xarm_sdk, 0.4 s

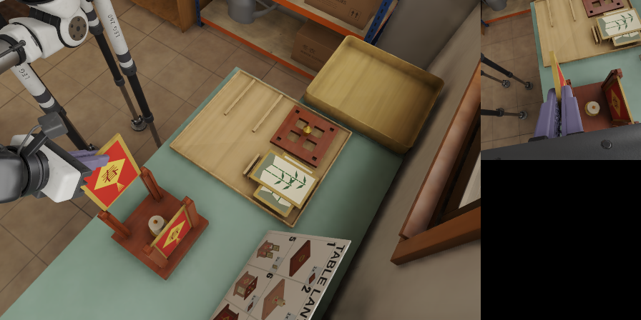R 710 -104 367, -19 62 -77, 96 29 0, 4. Base. Camera 1050 -83 875, -33 31 -89, 62 78 4
arm.set_servo_cartesian([710.0, -103.7, 366.6, -179.9, -40.1, 106.7])
arm.set_gripper_position(31)
base.move(0.0, 0.0, 0.0)

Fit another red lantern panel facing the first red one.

arm.set_servo_cartesian([711.3, -103.7, 356.9, -179.9, -40.1, 106.6])
arm.set_gripper_position(0)
base.move(0.1, -0.2, 0.0)
